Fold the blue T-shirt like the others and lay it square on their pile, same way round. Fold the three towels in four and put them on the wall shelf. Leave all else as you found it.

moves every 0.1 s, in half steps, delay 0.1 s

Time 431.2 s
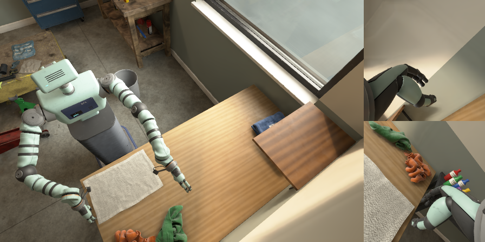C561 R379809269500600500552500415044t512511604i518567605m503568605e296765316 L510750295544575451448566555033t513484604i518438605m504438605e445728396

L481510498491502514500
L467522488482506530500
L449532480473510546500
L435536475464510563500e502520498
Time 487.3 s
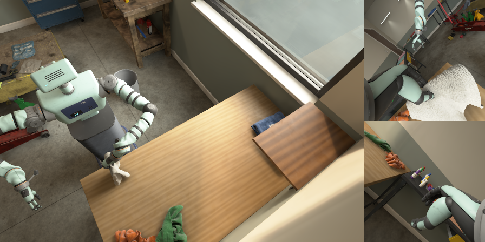C561 R308794282518594471549466420046t512510605i518569605m503569605e238718346 L401779331492599494582510556006t512476605i518457606m507457606e457749409

L502448502497496505500
L503452504499496504500
L501470504498498502500
L500488502
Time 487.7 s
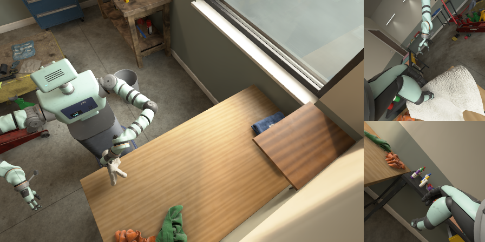C561 R308794282518594471549466420046t512510605i518569605m503569605e238718346 L402768331489599492580513559006t512476605i518457606m507457606e458744410

hold
hold
hold
hold
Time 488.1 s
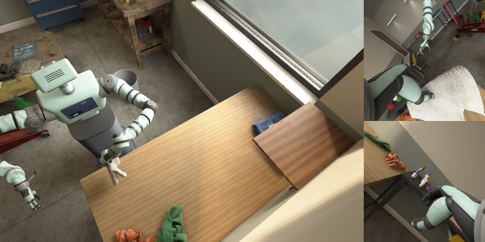C561 R308794282518594471549466420046t512510605i518569605m503569605e238718346 L402767331489599492580514559006t512476605i518457606m507457606e458743410

hold
L501498506
hold
hold
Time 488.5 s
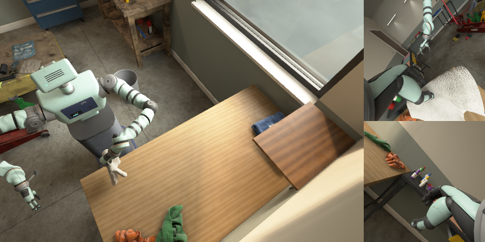C561 R308794282518594471549466420046t512510605i518569605m503569605e238718346 L402767331489599492580514559006t512476605i518457606m507457606e458744410

hold
hold
hold
hold
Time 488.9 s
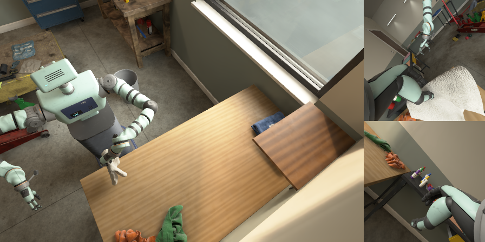C561 R308794282518594471549466420046t512510605i518569605m503569605e238718346 L402768331489599492580514559006t512476605i518457606m507457606e458744410

hold
hold
hold
hold
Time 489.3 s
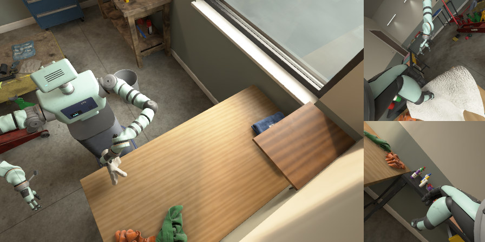C561 R308794282518594471549466420046t512510605i518569605m503569605e238718346 L402768331489599492580514559006t512476605i518457606m507457606e458744410

hold
R499494504 L500496502
R499486504e496498501 L501486504e496492501
R499472504e491492504 L499470504e493480504
